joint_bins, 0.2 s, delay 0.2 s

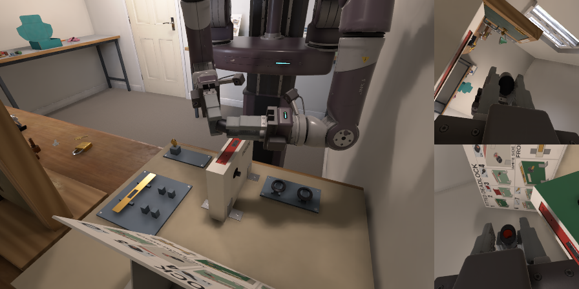R joints -12 40 34 119 -17 -86 90, 482 -31 249, 83 48 -28, -27 -8 -96, 40. L joints 6 57 32 82 -82 -89 123, 483 9 244, 23 -97 0, 39 10 92, 23. Torso joints 828. Base. Camera 892 138 491, -77 -31 -56, -36 93 -3

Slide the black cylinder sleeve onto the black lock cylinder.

129 126 130 131 127 126 127 107 129 128 128 128 127 128 128 0 128 128 128 128
